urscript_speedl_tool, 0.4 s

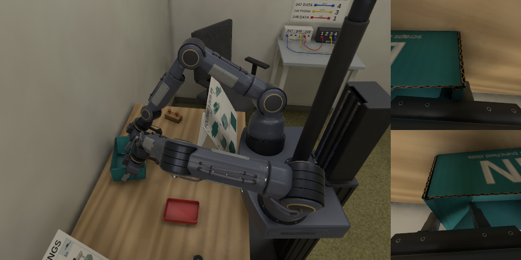R -316 854 847, -58 81 -2, 10 5 -99, 52. L -299 879 675, -53 85 -9, 6 -7 -100, 11. Base. Camera 904, 0 67 74, 100 0 0

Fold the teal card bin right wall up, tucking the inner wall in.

speedl(in_tool([0.007, -0.032, 0.007, 0.06, 0.01, -0.05]), a=5) # right
rq_move(227) # right
speedl(in_tool([0.000, -0.001, 0.000, 0.00, 0.00, 0.00]), a=5) # left
rq_move(238) # left
set_base([0.000, 0.000, 0.000])
